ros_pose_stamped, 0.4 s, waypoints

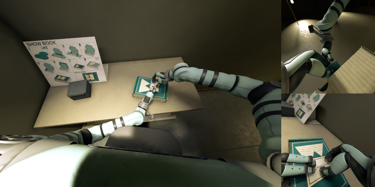R 469 -51 87, -20 25 -95, 86 50 -5, 26, tips 13 20 104, 18 58 105, 4 58 105. L 424 -45 75, 83 -34 -44, -41 16 -90, 0, tips 13 -38 103, 17 -45 105, 4 -46 103. Base. Head 6 56. Camera 110 6 602, 47 5 -88, 10 -100 -1
right_pose: {position: {x: 0.4689, y: -0.0511, z: 0.0873}, orientation: {x: -0.495, y: -0.854, z: -0.058, w: 0.148}}
right_gripper: {position: 0.0256}
right_thumb: {thumb_x: 0.0129, thumb_y: 0.0202, thumb_z: 0.1044}
right_index: {index_x: 0.0176, index_y: 0.0585, index_z: 0.1051}
right_middle: {middle_x: 0.0035, middle_y: 0.0584, middle_z: 0.1054}
left_pose: {position: {x: 0.4244, y: -0.0455, z: 0.0746}, orientation: {x: -0.475, y: 0.703, z: -0.439, w: 0.296}}
left_gripper: {position: 0.0000}
left_thumb: {thumb_x: 0.0131, thumb_y: -0.0376, thumb_z: 0.1030}
left_index: {index_x: 0.0165, index_y: -0.0453, index_z: 0.1045}
left_middle: {middle_x: 0.0041, middle_y: -0.0458, middle_z: 0.1033}
base: {forward: 0.0000, left: 0.0000, turn_left: 0.000}
head: {pan: 0.097, tilt: 0.982}

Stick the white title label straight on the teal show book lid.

right_pose: {position: {x: 0.4686, y: -0.0517, z: 0.0664}, orientation: {x: -0.495, y: -0.854, z: -0.058, w: 0.149}}
right_gripper: {position: 0.0260}
right_thumb: {thumb_x: 0.0129, thumb_y: 0.0197, thumb_z: 0.1042}
right_index: {index_x: 0.0176, index_y: 0.0586, index_z: 0.1051}
right_middle: {middle_x: 0.0035, middle_y: 0.0584, middle_z: 0.1056}
left_pose: {position: {x: 0.4245, y: -0.0454, z: 0.0746}, orientation: {x: -0.475, y: 0.703, z: -0.439, w: 0.296}}
left_thumb: {thumb_x: 0.0160, thumb_y: -0.0515, thumb_z: 0.0970}
left_index: {index_x: 0.0164, index_y: -0.0335, index_z: 0.0994}
left_middle: {middle_x: 0.0041, middle_y: -0.0417, middle_z: 0.1012}
base: {forward: 0.0000, left: 0.0001, turn_left: 0.000}
